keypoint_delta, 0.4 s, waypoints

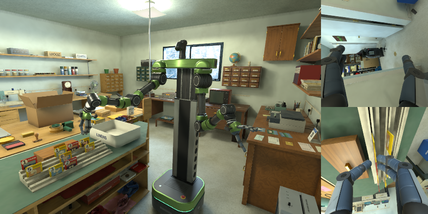R -521 423 1082, -9 96 -28, 82 -9 -56, 12, tips 0 -15 145, 12 14 146, -12 14 147. L 513 389 901, 31 31 -90, -11 95 29, 126, tips 0 75 145, 12 -74 147, -12 -74 147. Base. Camera 587, 0 22 98, 100 -1 0

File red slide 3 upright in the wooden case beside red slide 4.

R495507492496500504504499499t500500500i500499500m500499500 L495503492501500502500501500 B566502501
